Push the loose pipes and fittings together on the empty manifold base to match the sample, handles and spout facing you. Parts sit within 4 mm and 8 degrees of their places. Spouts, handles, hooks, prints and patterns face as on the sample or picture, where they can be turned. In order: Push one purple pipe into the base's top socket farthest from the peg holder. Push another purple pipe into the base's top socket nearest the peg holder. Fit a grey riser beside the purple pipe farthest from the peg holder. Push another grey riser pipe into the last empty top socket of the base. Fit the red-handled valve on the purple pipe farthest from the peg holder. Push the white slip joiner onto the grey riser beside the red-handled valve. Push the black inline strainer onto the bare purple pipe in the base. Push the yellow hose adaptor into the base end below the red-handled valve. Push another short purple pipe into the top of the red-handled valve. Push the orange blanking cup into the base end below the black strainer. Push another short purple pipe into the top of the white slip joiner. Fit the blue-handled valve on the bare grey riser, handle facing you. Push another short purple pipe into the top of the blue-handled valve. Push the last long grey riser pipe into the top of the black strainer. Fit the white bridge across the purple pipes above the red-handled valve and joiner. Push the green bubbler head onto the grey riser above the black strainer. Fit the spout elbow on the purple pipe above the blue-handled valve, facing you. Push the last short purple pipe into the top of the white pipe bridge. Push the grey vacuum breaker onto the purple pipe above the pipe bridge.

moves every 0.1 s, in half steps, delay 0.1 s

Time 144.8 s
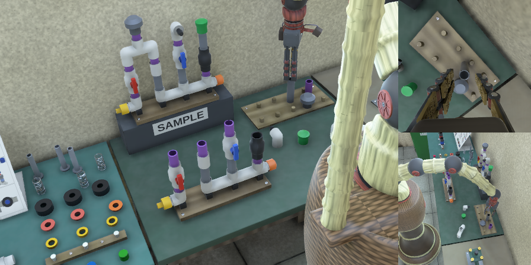C540 R563739603501600500532500595047e574600525

hold
hold
hold
R501514498
R501530498
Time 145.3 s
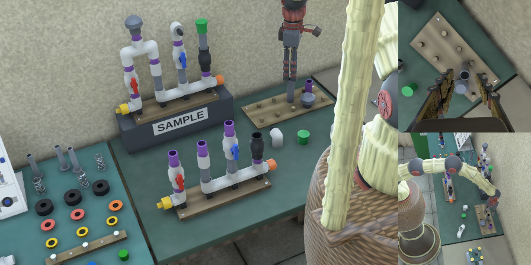C540 R562739603501600500532500595047e574600525

R500546497
R501548498500500500487
R501544498
R502536497
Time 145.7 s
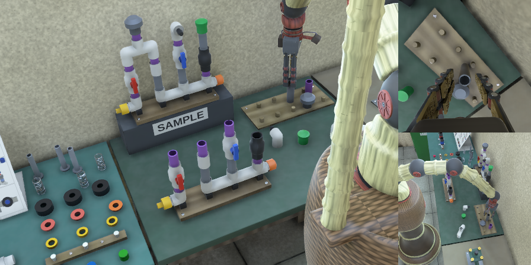C540 R563748603501600499532500595047e574608528

R500520497
R500508497
hold
R501496498502500501464
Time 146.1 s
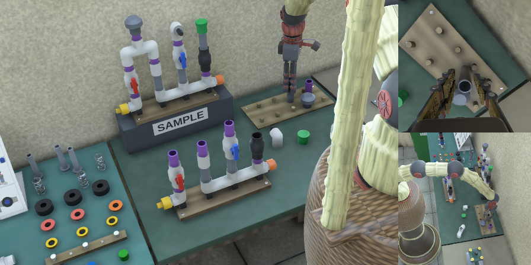C540 R562752603501600500532500595033e573610528

R501498498
hold
hold
hold
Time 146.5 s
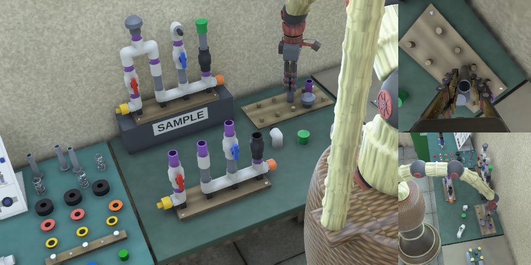C540 R563752603500600500532500595025e574610528

hold
R500496497
R500482497
R500464497
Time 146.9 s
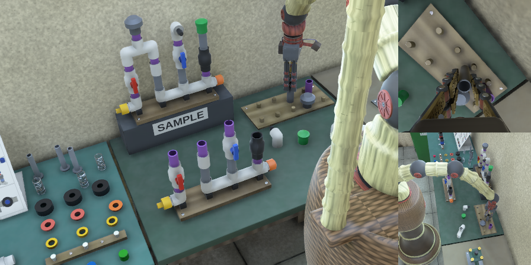C540 R563752603500600500532500595024e574609528

R497440493
R496428482
R486420461
R476422437
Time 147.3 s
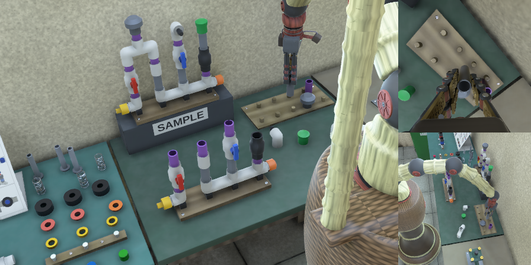C540 R562740601500600501532499595024e573596523

R469428419
R466438410
R464448406
R463454403
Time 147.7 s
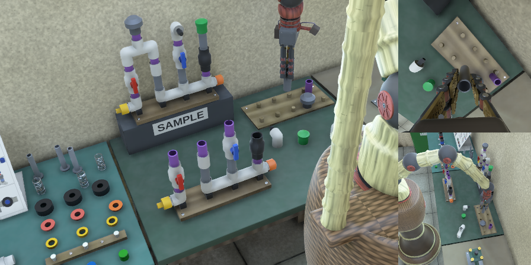C540 R555726585500600501532499595024e569578512

R463456403498498499500
R463458400
R462460402
R463460400
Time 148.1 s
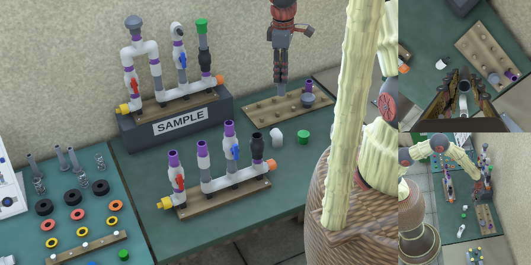C540 R547717565501600502531498595024e565565500

R465460401
R463458403
R462460402
R462460402497498500500
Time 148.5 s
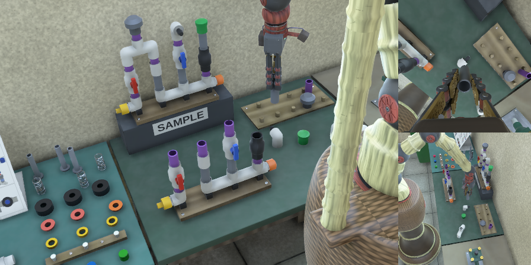C540 R540710548501600502531498595024e563557489

R463462403
R465462404
R467468405
R467476408
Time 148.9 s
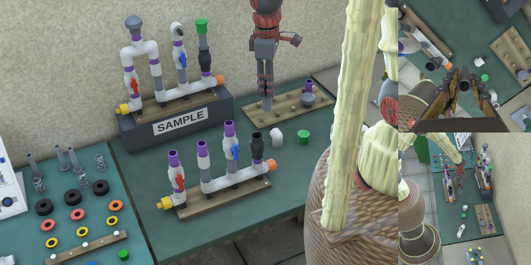C540 R531702526501600501530499595024e560546471

R469488412
R471502420
R478520441
R487532466
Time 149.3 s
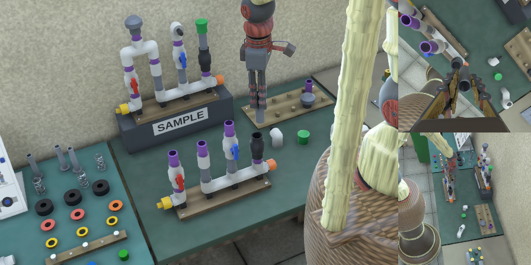C540 R525700511501600501530499595024e559544464

R496526485
R501510496
hold
hold
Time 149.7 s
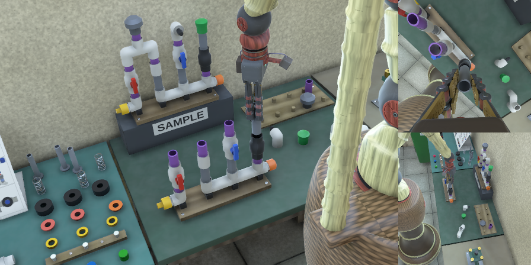C540 R523704507501600500530500595024e556545465

hold
hold
R503500500
hold
hold
R503498500
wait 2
R503508500
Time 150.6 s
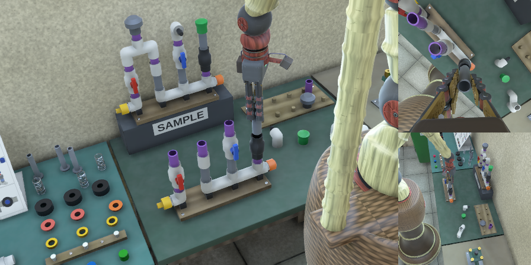C540 R523704507501600500530500595024e556546465

R503516500499500502500
R503520500
R503520500
R504524498
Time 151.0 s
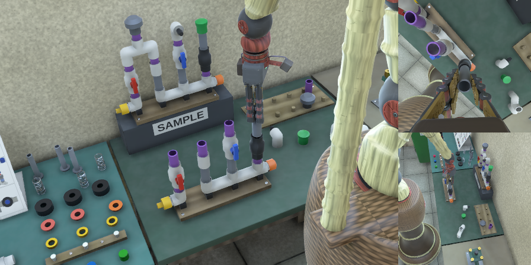C540 R523707507500600499530500595024e555547467

R505528496
R505536496
R506540495
R506532495
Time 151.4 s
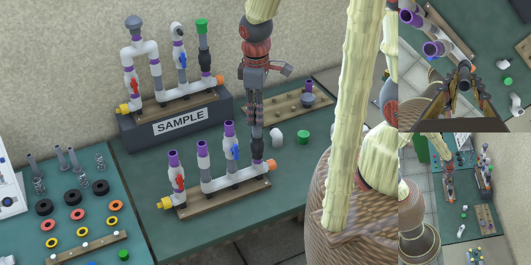C540 R523711507500600500530500595024e553549469

hold
R506518495
hold
R505516496
R505508496
R504500498500500500517
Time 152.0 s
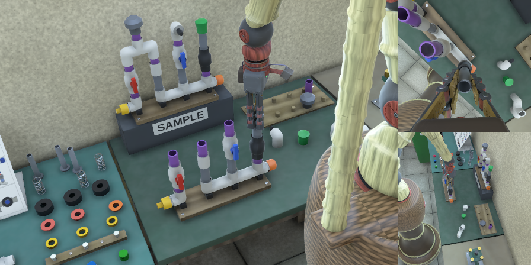C540 R523713507500600500530500595024e552550470

R503498500
hold
hold
hold
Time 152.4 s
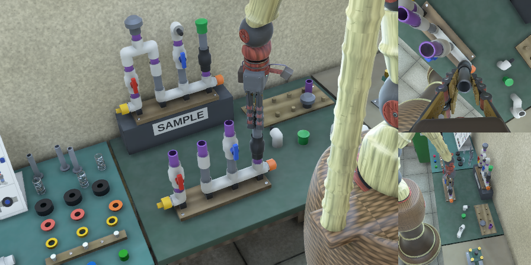C540 R523713507500600500530500595032e552550470

hold
R502494497
R502482497
R503464500
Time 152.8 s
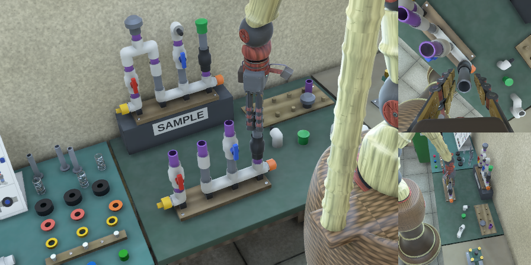C540 R523712507500600500530500595041e553549469

R503448500
R504440501500502500513
R518436506498512499500
R534440514498522499500
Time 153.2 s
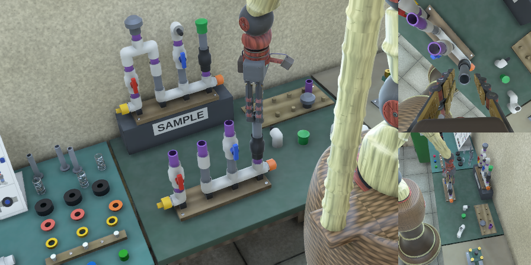C540 R523702507500600500531500595041e559543462

R557466531500530500500
R575498539500536500500
R584524545500538500500
R584534545501538498500
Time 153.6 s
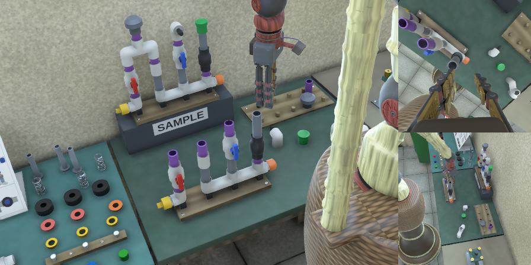C540 R535697514499600500552501586041e566542464

R583540542500538497500
R582542541501538498500
R580544542501538498500
R580546540501538498500
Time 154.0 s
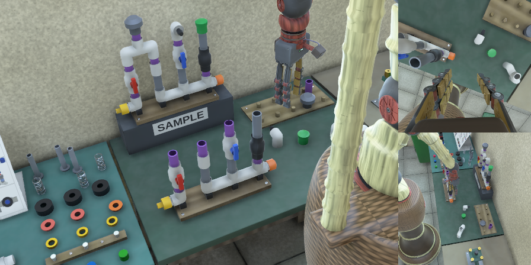C540 R552705522499600499572501569054e572546474

R579546541501538498500
R579548541501538498500
R579548541501538498500
R579548541501540498500
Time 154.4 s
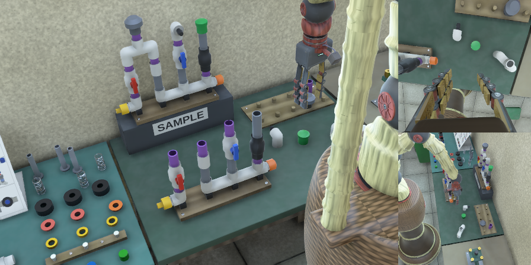C540 R568714531499600499588501547054e579553486

R579546541502540497500
R577546540501538498500
R575548539501538498500
R574552540501538498500
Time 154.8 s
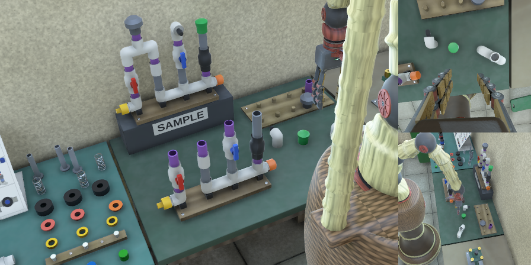C540 R584723539499600499598501521054e588561496

R571556538502538497500
R566558535501536498500
R558562529501534498500
R547564524501532498500
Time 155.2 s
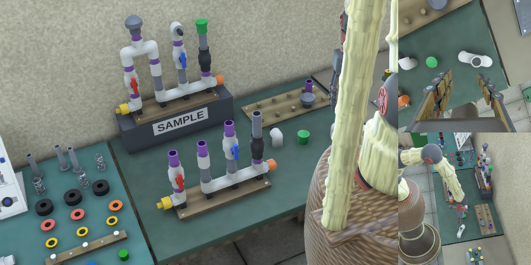C540 R598735547499600499600501495054e596572505

R531560515501528498500
R519550508501522498500
R508528503
hold
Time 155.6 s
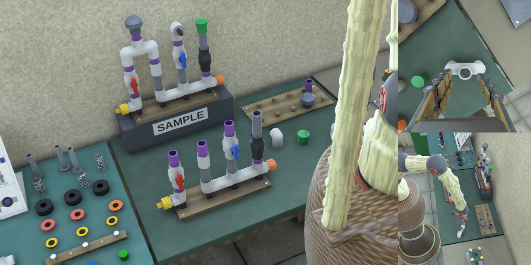C540 R604746550499600499597500477054e600581511

R498500496503500500500
hold
R500500497
hold
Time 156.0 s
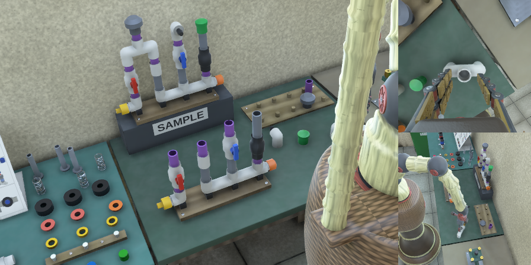C540 R604747550500600500597500477054e600581511

hold
R498498496
hold
hold
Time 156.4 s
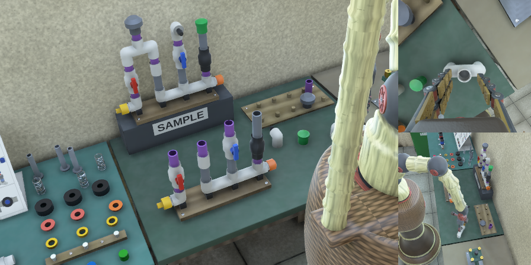C540 R604747550500600500597500477054e600581511

R498498499
hold
hold
R500514497
R500528497500500500487
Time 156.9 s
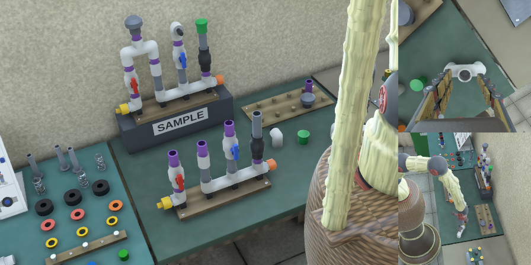C540 R604747550500600500597500477054e600581511

R500538497
R500532500
R500520497
R500506497
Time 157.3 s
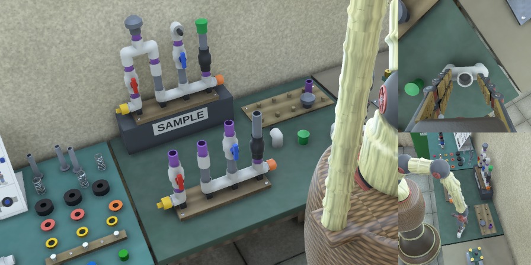C540 R604754550500600499597500477053e600587514

hold
R500498497500500500460
R500498497500500500460
R498498499500500500462
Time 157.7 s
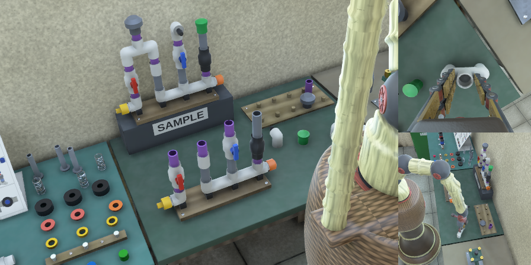C540 R604754550500600499597500477038e600587514

hold
hold
hold
R501496498
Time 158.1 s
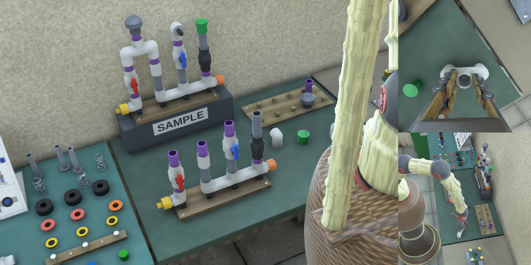C540 R604754550500600499597500477033e600587514

R501482498
R500462497
R492438497500498500500
R478422497500494500500
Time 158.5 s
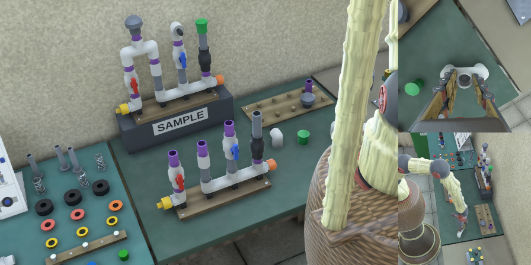C540 R604750550500600500597500477032e599582511

R452416495500490500500
R429418493500490500500
R411426491498490499500
R404436491498488499500
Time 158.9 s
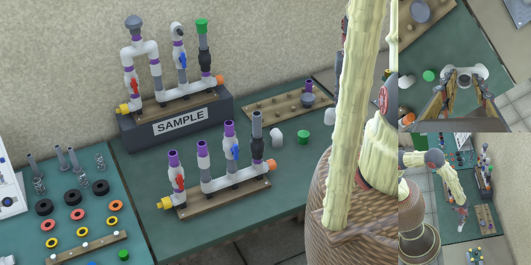C540 R593733549500600500599500483032e590569502

R397444490499488502500
R395450489499488502500
R394452491499488502500
R394454491499488502500
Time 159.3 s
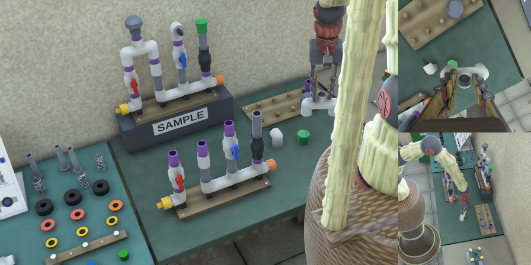C540 R572722548501600499600499491032e577562496

R392454490500490503500
R393454488500490503500
R394454484499488502500
R396450480499488502500
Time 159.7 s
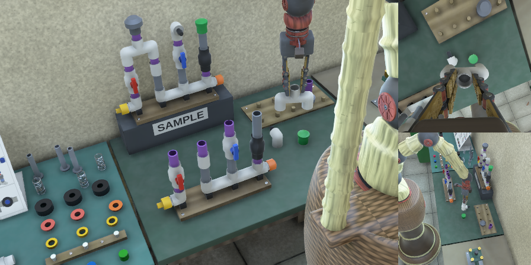C540 R553714546501600500600499498032e569558490

R398450471499488502500
R401452464500490503500
R405452454500490503500
R409450448499488502500
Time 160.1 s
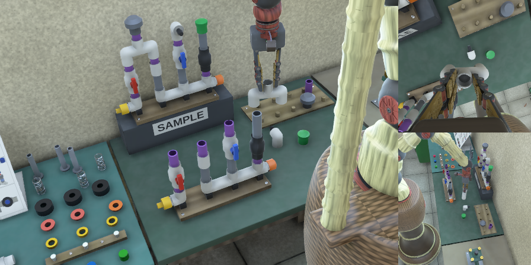C540 R529703540500600500600500507032e559553480

R414450439499488502500
R417452434499488502500
R422454427499488502500
R427452424499490502500
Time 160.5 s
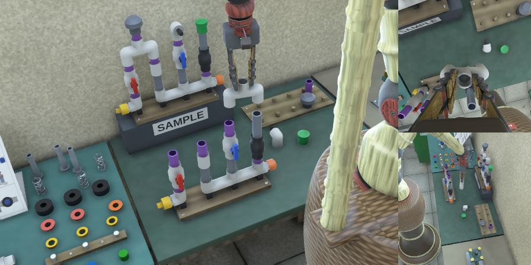C540 R511694528500600500599500516032e553548469

R431452421499490502500
R433452418499488502500
R433456418497488500500
R433458418497490500500
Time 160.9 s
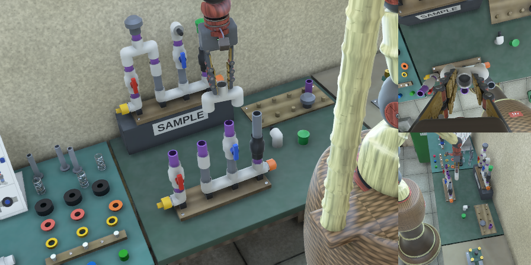C540 R496684512500600500597500523032e551543458

R433466418499490502500
R435478419499490502500
R438500424499490502500
R444522433499490502500
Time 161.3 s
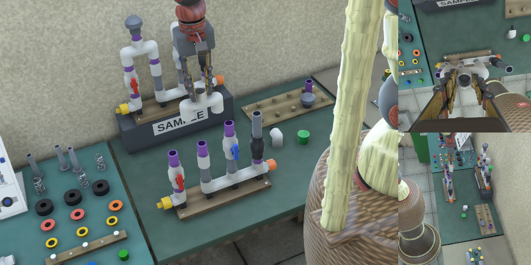C540 R482678496500600500595500530032e547542450

R458548448499490502500
R473562466499492502500
R488566482499494502500
R496556492499494502500
